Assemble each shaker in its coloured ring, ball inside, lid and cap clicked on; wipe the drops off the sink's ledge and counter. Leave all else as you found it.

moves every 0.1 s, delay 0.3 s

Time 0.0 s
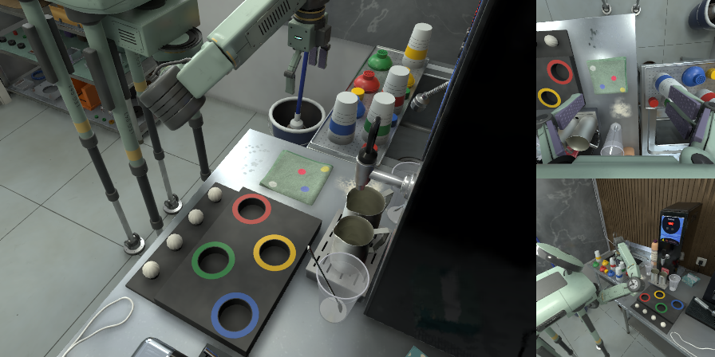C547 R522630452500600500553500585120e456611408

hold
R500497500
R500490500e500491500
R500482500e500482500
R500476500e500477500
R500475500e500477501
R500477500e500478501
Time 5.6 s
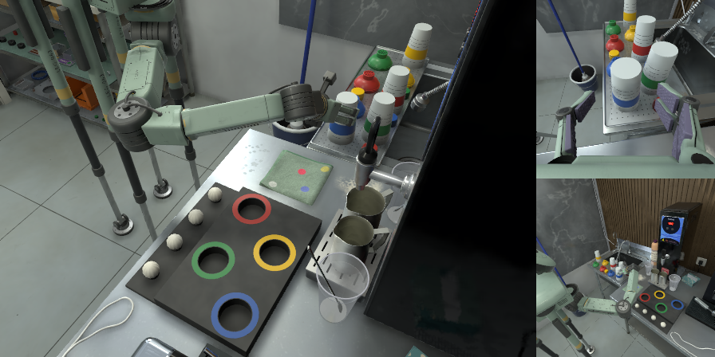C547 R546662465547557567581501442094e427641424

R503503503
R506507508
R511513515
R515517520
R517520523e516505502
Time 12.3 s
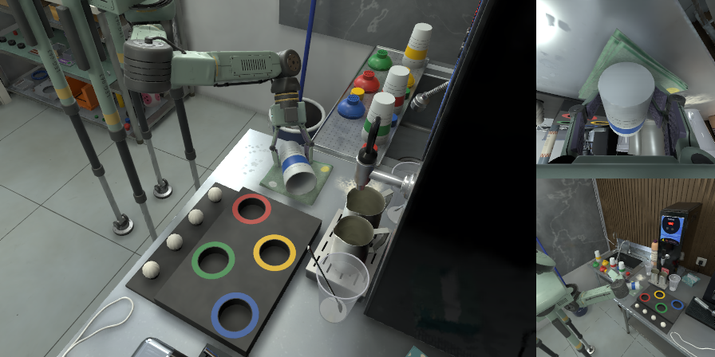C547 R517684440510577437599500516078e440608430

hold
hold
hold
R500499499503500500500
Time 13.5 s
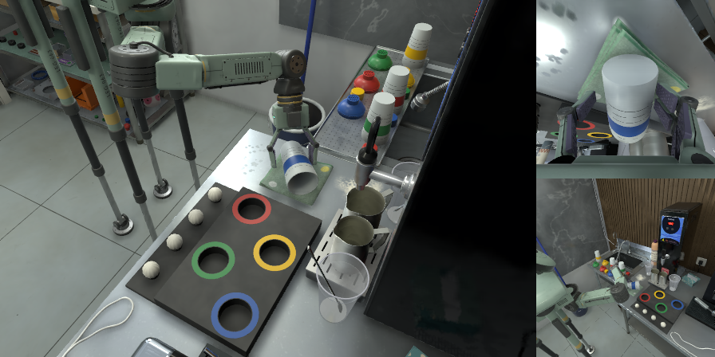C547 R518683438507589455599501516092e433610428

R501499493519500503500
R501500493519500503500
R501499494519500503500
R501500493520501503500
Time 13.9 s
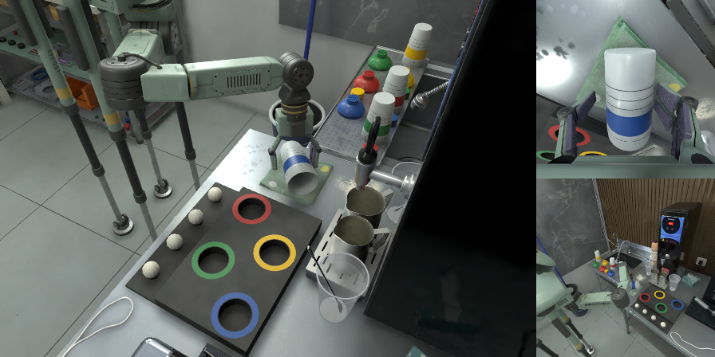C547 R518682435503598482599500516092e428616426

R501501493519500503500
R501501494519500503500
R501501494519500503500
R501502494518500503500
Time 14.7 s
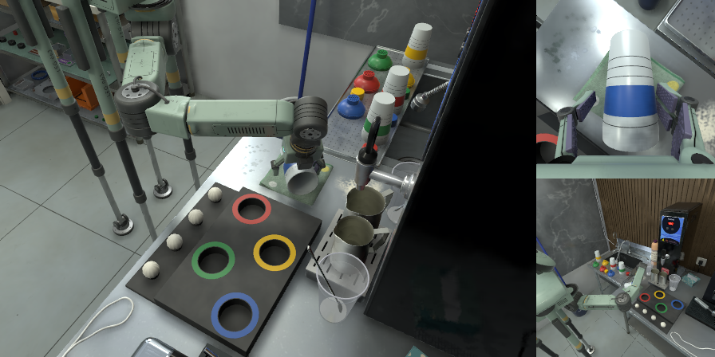C547 R519682429494592538599500516092e434631425

hold
hold
hold
R501501501
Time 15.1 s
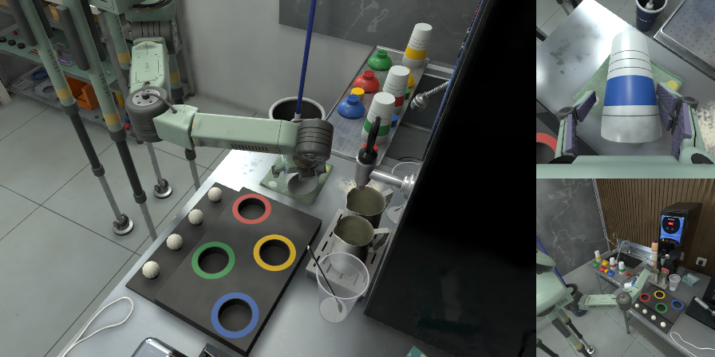C547 R519682428492586550599500516092e438634425

R503503501499499500500
R504504501
R504503500500499500500
R502502500
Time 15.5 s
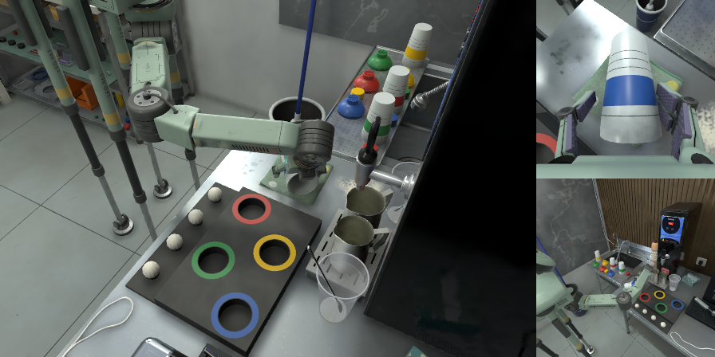C547 R519682428492586550599500516092e438634425

R501501500
hold
R500500500500500500460
R500500500500500500460
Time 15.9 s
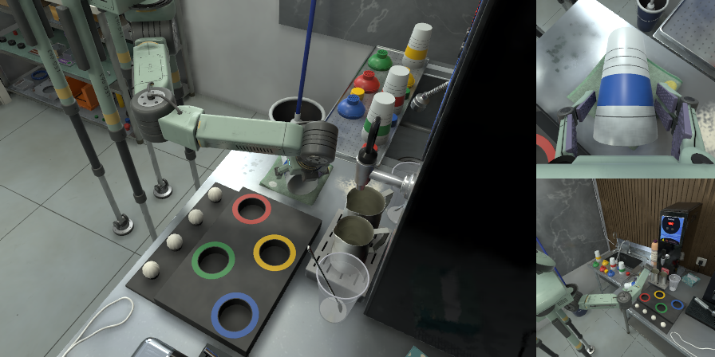C547 R520683428491586550598500518092e440635425

R500500500500500500460
R500500500500500500460
R500500500500500500460
R500500500500500500490
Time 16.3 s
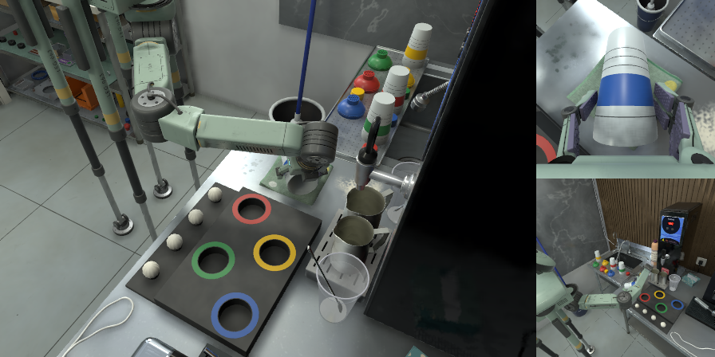C547 R521683428491586550598500518083e440635425

R500500500500500500490
R500500500500500500490
hold
hold
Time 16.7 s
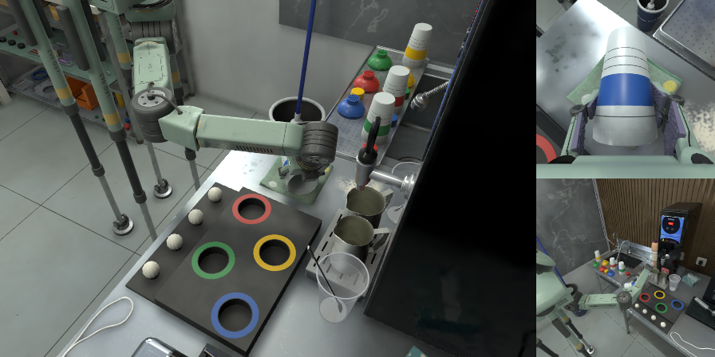C547 R521683428491586550598500518072e440635425

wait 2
R500491499499500500500
R499481496498500500500e497481501
R494472486493500499500e494468500
R489469474488500498500e487465501
R486470463484500497500
R484475458482500497500
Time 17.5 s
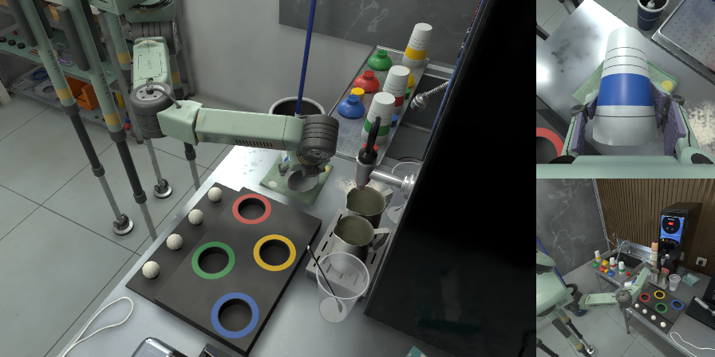C547 R520679427491587548598500518072e440632425

R483476456481500497500
R483476456480500497500
R484478457480500497500
R483480456479500497500
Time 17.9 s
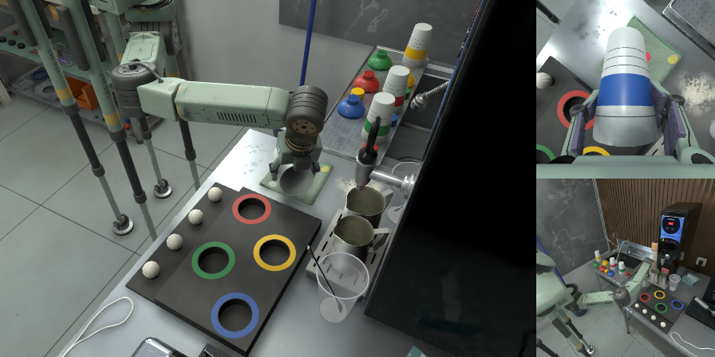C547 R514667411495596526598500518072e434619426

R483482455479500497500e478488503
R483484455479500497500
R483487456480500497500
R483489455479501496500
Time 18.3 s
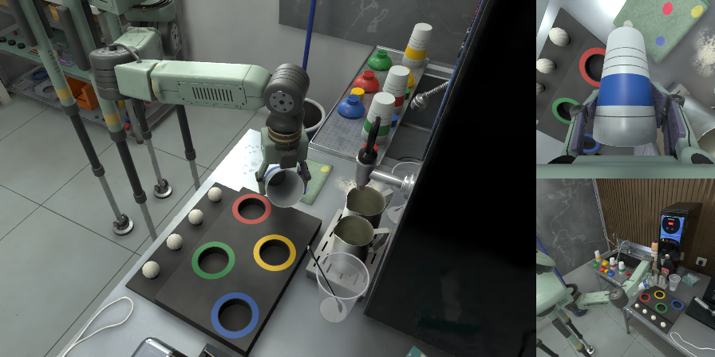C547 R507658393500600497598501517072e425610427

R482491455479501496500
R483494456480500496500
R483496457480500497500
R483498457480500497500
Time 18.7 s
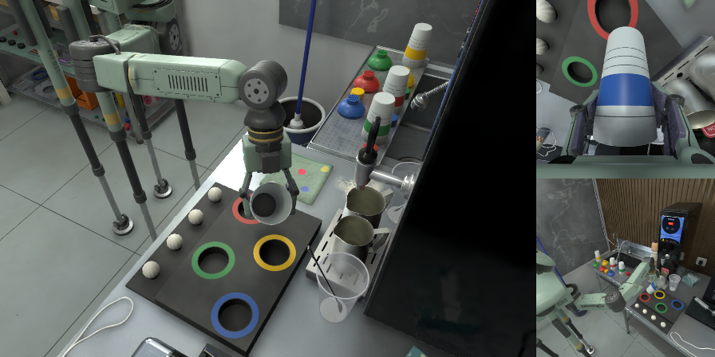C547 R500653374505595468599501516072e416606429

R483500456479500496500
R483502457480500496500
R483503456480500496500
R483504457480500496500
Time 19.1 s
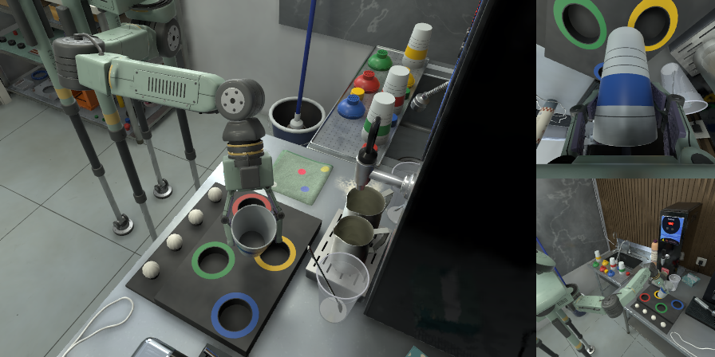C547 R493651355509581443599501516072e408606430

R488508468484500497500
R491512479489500498500
R496510490
R498505496498500499500
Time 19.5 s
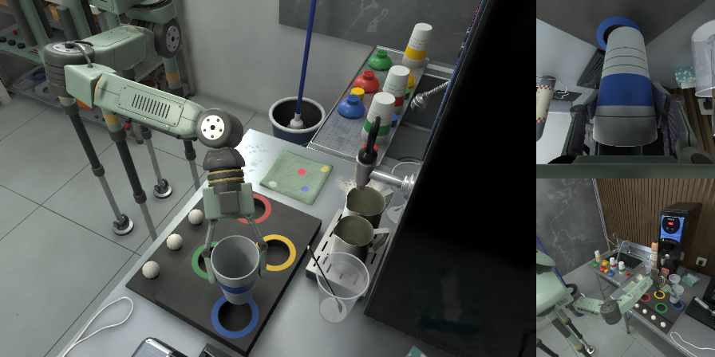C547 R486652337512562422599500516072e401610430

hold
hold
hold
hold
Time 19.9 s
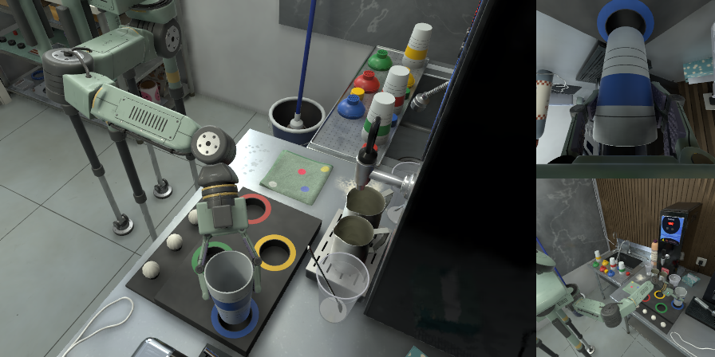C547 R485655333514556418599500516072e399613430

R500504500501500501500
R500508499
R501515499502500500500
R500519499502500500500e501513497
R500521500
R500519500
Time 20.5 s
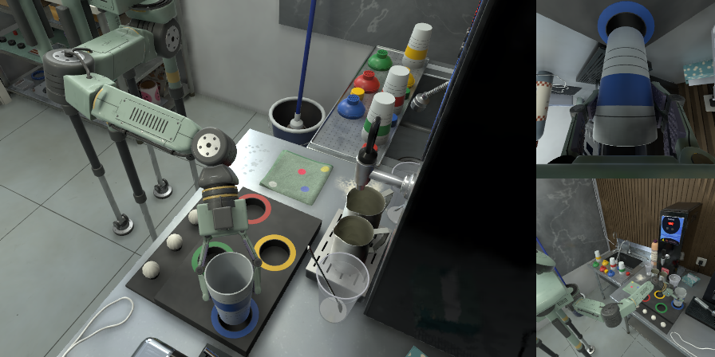C547 R485657333513557419599500516072e399614429

R501515501
R500509500
R500505500
R499502500
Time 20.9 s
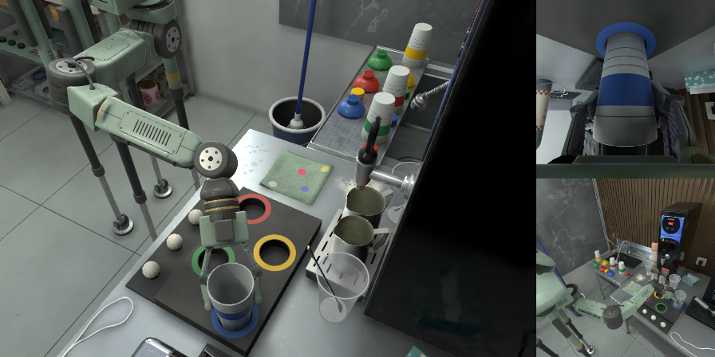C547 R485665333513558420599500516072e400619428

hold
hold
R499502500501500500525
hold
hold
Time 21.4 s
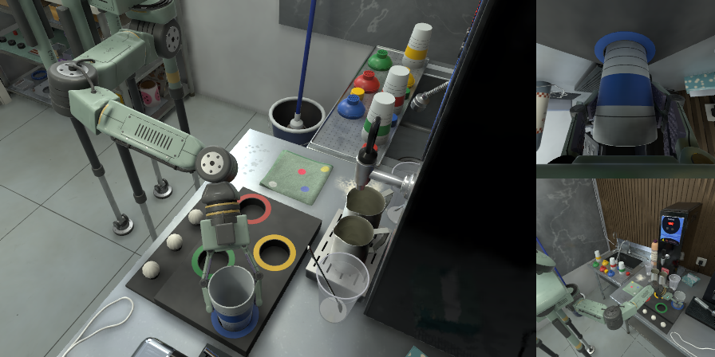C547 R485667333513558419599500516072e400620428

hold
hold
hold
hold
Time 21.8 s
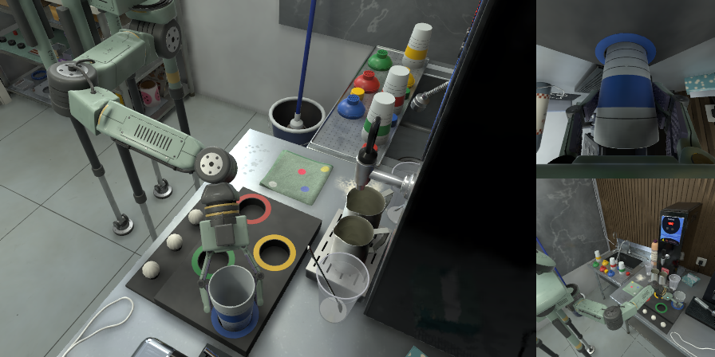C547 R485667333513558420599500516083e400620428

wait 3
R500494504
R499486511
R499476521501501500500
R501469531503501499496
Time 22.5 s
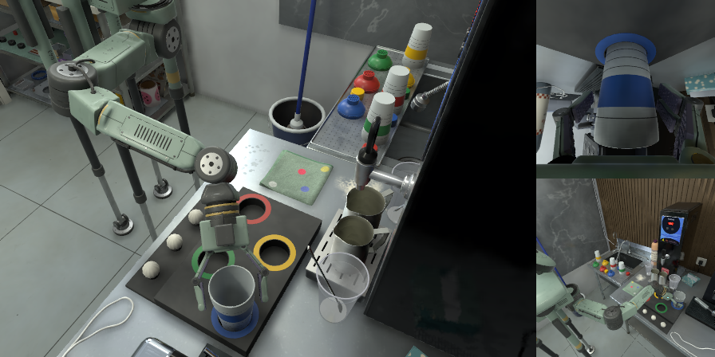C547 R485667333513558420599500516098e400620428

R505471538507501497500
R509477541510501496500
R515486544513501495500
R521493548516501494500
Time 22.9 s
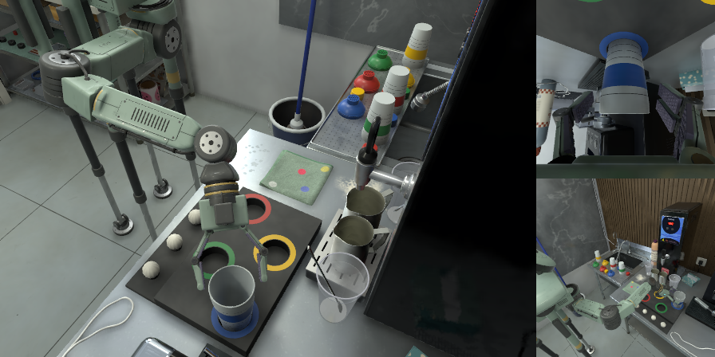C547 R485659341513559421599499516098e396614430

R524499550519502492500e505500498
R526503551520502491500e509505495
R527505552521502491500e511507494
R527504552521502492500
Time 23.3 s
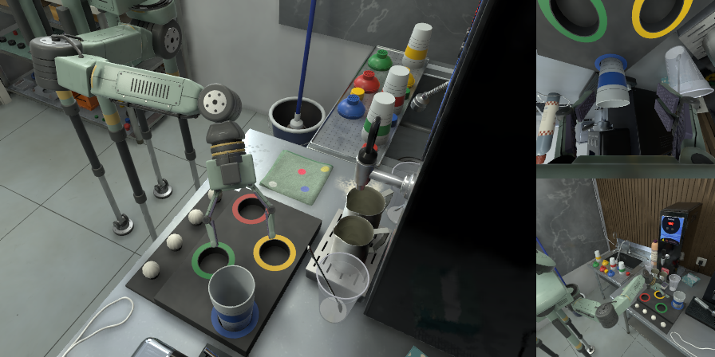C547 R490652360517571432599489513094e395607433

R528504552522502492500
R529504551522502492500
R530504548521502493500
R532504549522502493500
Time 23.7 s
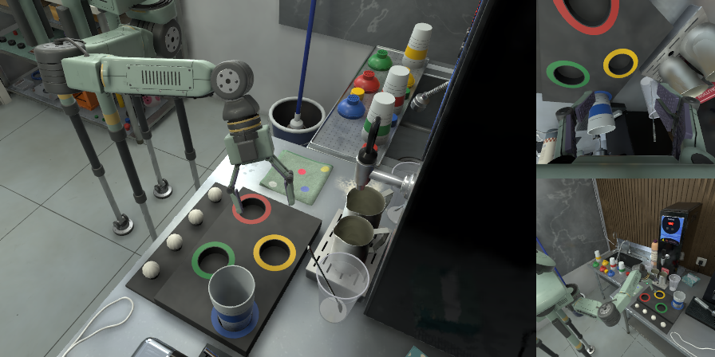C547 R501653381525585453597475505094e398609431

R533504547522503494500
R533503545521503495500
R534503544521503497500
R534503541522502497500
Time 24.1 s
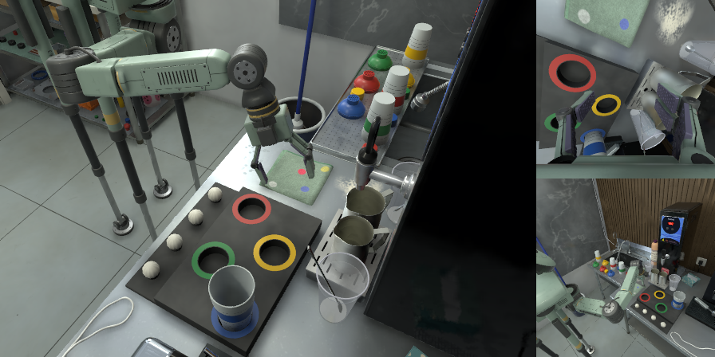C547 R513655402533592479594465493094e405613428

R537503541522502497500
R538503539522503498500
R539502538522503500500
R539503536522502500500
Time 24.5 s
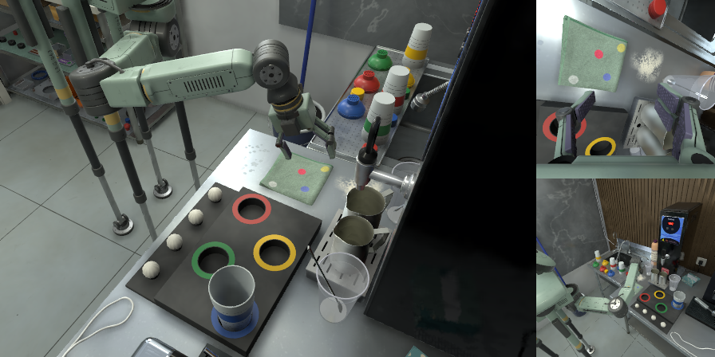C547 R527656420537593506591465478094e416619425

R540503535521502500500
R540503534521502500500
R540502535522502501500
R540502534522502501500
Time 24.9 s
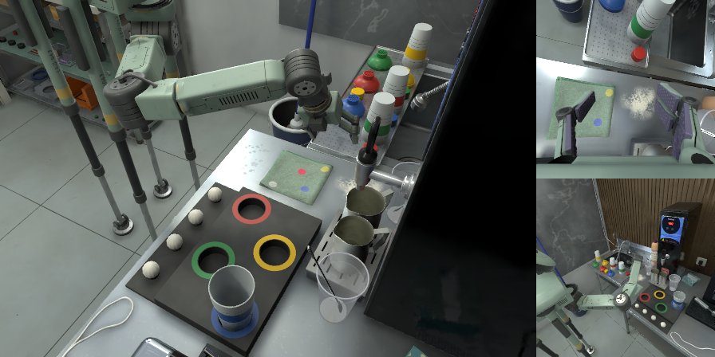C547 R543657436538586534590474465094e432626425

R540502533521502501500
R539503533520503500500
R530508527515502500500
R519512518509501500500
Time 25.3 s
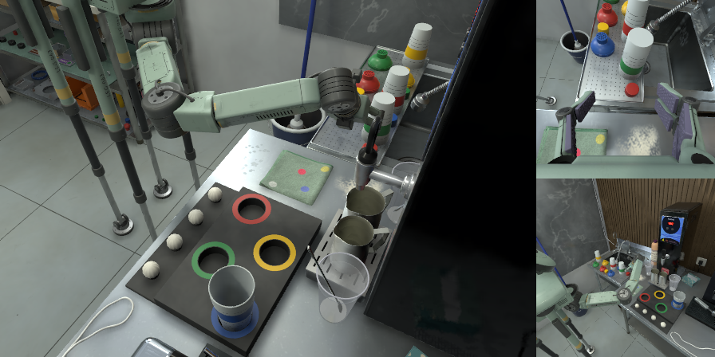C547 R559658451538572558589489456094e449634428

R509509509
hold
hold
hold
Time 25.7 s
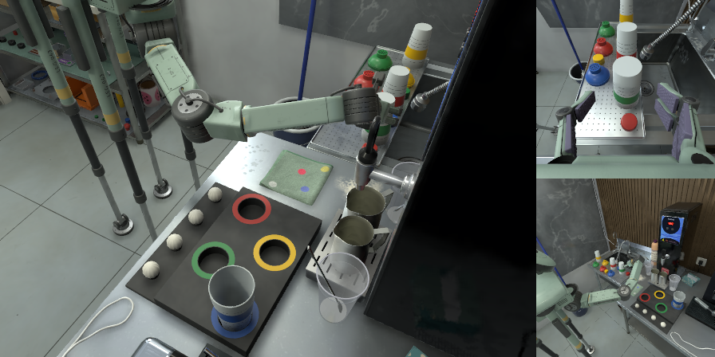C547 R572661462538558572588500453094e461642433

R500500500
hold
hold
R502503504
R505506509
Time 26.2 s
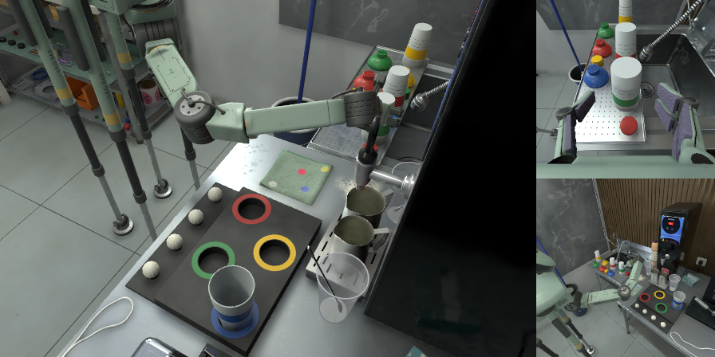C547 R573662463538558572588500453094e462643433

R509513517
R512517522
R514520525
R514519524
R511515519
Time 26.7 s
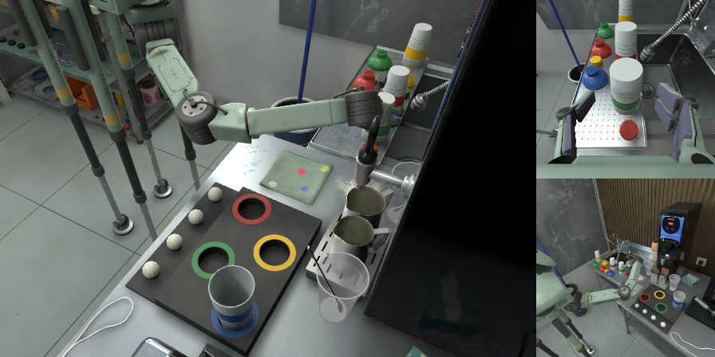C547 R575664467538558572588500453094e463644434

R507509512
R503504506
hold
hold
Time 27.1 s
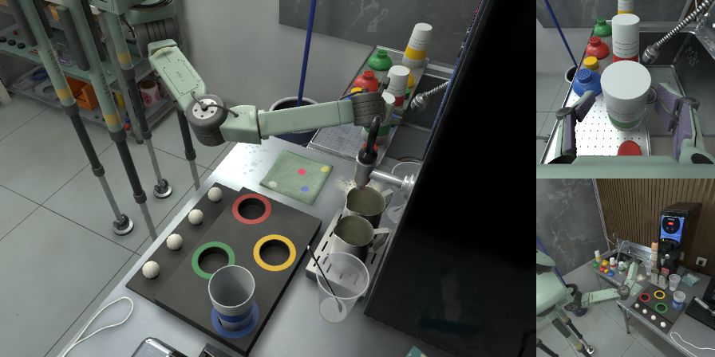C547 R580672476538558572588500453094e467648436

R500500499500501500460
R500500499500500500460
R500500500500500500460
R500500500500500500460
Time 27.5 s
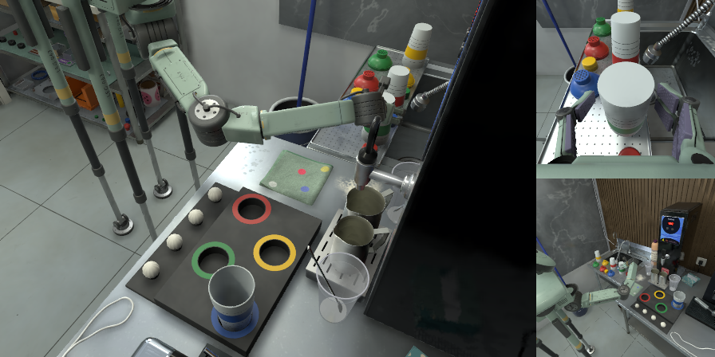C547 R581673478538558572588500453094e468649437

R500500500500500500460
R500500500500500500460
R500500500500500500490
R500500500500500500490
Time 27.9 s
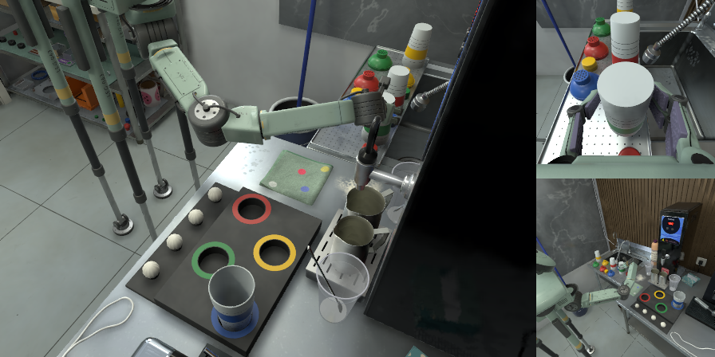C547 R581673478539558572588500453073e468649437

R500500500500500500490
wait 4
R500492500
R500483500
R499469500
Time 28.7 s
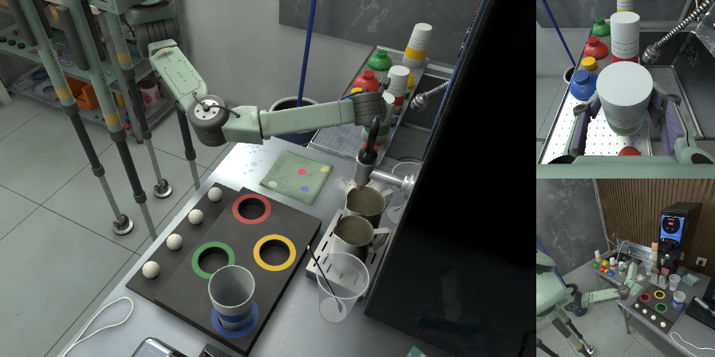C547 R581673478539558572588500453067e468649437

R498460499499499500500
R495459497496499501500
R491468495493498501500
R486478492490497501500
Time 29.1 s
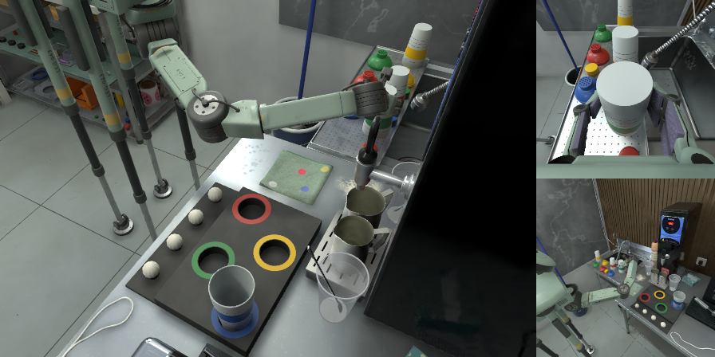C547 R581664478539558572588500453067e468645436

R482488489488496502500
R478499488485495503500
R476507487482494504500e488475496
R474510485480494504500
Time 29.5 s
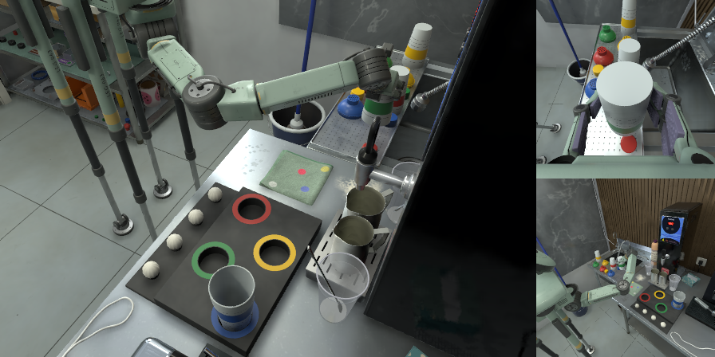C547 R576652475536567566590496456067e467634435

R473511485480494504500
R473511484480494504500
R473511484481494504500
R473511484480494504500
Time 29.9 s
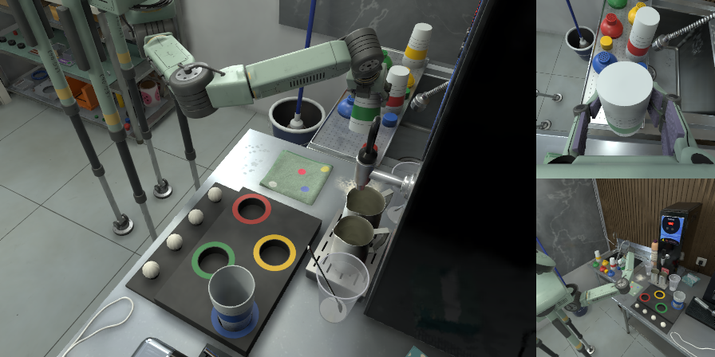C547 R566654469528583548593490465067e462625433

R474511484480494504500
R474510484480494504500
R474510485481494504500
R473510484480494504500
